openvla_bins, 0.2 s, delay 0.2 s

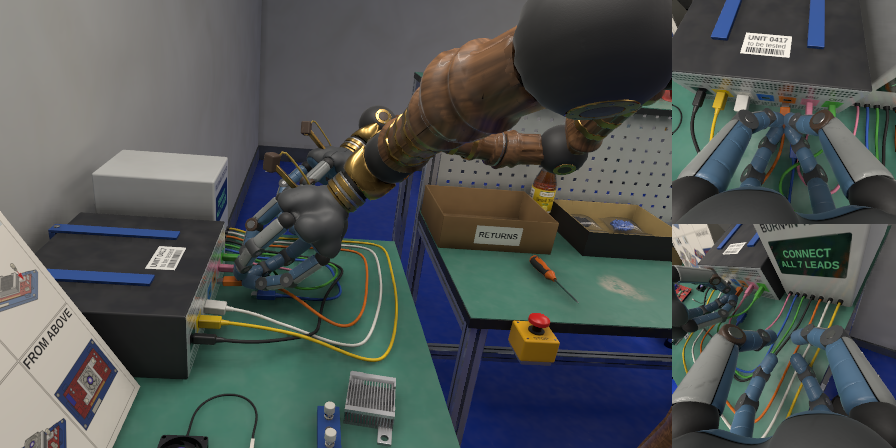R -79 -9 1005, -60 71 -37, 4 48 87, 36, tips 0 -28 179, 28 0 179, 0 27 179, -27 0 179. L -135 74 803, -77 62 15, -54 -76 35, 5, tips 0 12 178, 13 0 178, 1 -12 178, -13 1 178. Camera 454, 8 -92 -39

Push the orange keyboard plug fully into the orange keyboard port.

128 128 128 128 128 128 47 128 128 128 128 128 128 128 128 128 128 128 128 127 127 127 128 129 130 0 128 128 128 128 128 128 128 128 128 128 128 128
